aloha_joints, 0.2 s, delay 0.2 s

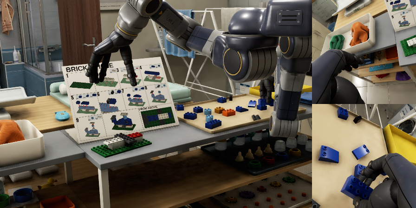R joints 44 15 20 120 3 -98 -12, 288 -512 69, 0 0 -100, 63 -78 0, 26, tips 15 27 124, 23 67 125, 6 67 125, -10 41 64, -21 39 58. L joints -24 101 60 115 -74 -112 -83, 400 332 292, 0 0 -100, -100 0 0, 96, tips 15 12 123, 21 -106 124, 4 -106 125, -13 -107 122, -28 -104 102. Torso joints 578. Base. Camera -277 1101 487, 56 -79 -25, -82 -57 -3
[-0.427, 1.764, 1.040, 2.004, -1.298, -1.953, -1.444, 1.00, 0.015, 0.012, 0.123, 0.021, -0.106, 0.124, 0.004, -0.106, 0.125, -0.013, -0.107, 0.122, -0.028, -0.104, 0.102, 0.760, 0.260, 0.343, 2.101, 0.055, -1.713, -0.202, 0.27, 0.015, 0.027, 0.124, 0.023, 0.067, 0.125, 0.006, 0.067, 0.125, -0.010, 0.041, 0.064, -0.021, 0.039, 0.058, 0.578, 0.000, 0.000, 0.000]

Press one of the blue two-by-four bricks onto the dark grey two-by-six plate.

[-0.427, 1.764, 1.039, 2.005, -1.299, -1.954, -1.444, 1.00, 0.015, 0.012, 0.123, 0.021, -0.106, 0.124, 0.004, -0.106, 0.125, -0.013, -0.107, 0.122, -0.028, -0.104, 0.102, 0.547, 0.248, 0.192, 2.165, -0.081, -1.767, 0.022, 0.11, 0.018, 0.058, 0.111, 0.021, 0.049, 0.119, 0.005, 0.050, 0.118, -0.010, 0.041, 0.060, -0.020, 0.039, 0.055, 0.578, 0.000, 0.000, 0.000]
